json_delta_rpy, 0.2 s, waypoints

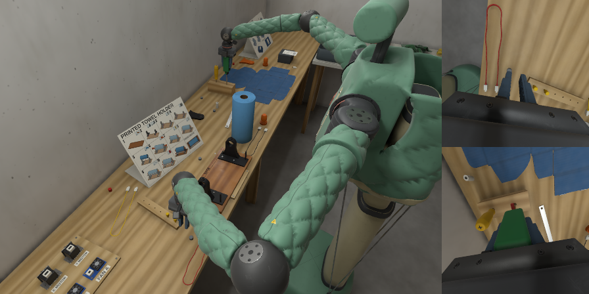R 891 -615 218, 0 2 -100, -100 0 0, 42. L 553 531 122, 0 17 -99, 100 0 0, 17. Base. Camera 146 1041 1098, 32 -67 -67, -90 -43 -1

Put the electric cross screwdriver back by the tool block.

{"right": {"position": {"x": -0.1, "y": 0.5, "z": -22.2}, "rotation": {"roll": 0.1, "pitch": 0.0, "yaw": 0.0}, "grip": 0.29}, "left": {"position": {"x": -0.2, "y": 0.2, "z": 0.0}}}
